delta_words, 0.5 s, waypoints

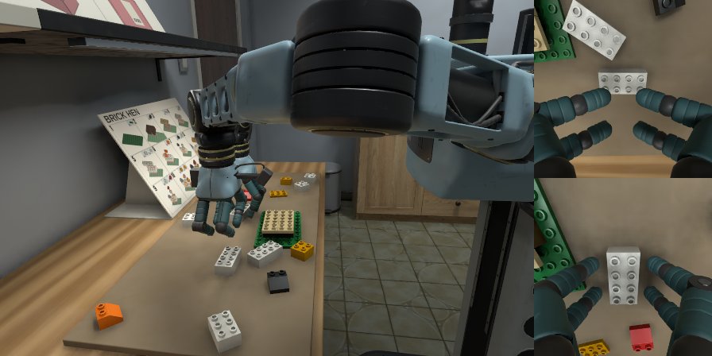R -77 324 733, 0 100 0, -96 0 30, 47, tips 18 -31 131, 19 32 131, -19 31 131, -19 -32 131. L -87 283 524, 0 100 0, -20 0 -98, 20, tips 19 18 109, 19 -18 109, -19 -18 109, -19 18 109. Base. Camera 1157, -1 32 95, 100 4 0

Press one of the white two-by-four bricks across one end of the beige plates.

R right 0 tipaway 0 close 34t500520496i500474494m500474494r500526494 L right 0 tipaway 0 open 1t500499500i500500500m500500500r500499500 B500500500
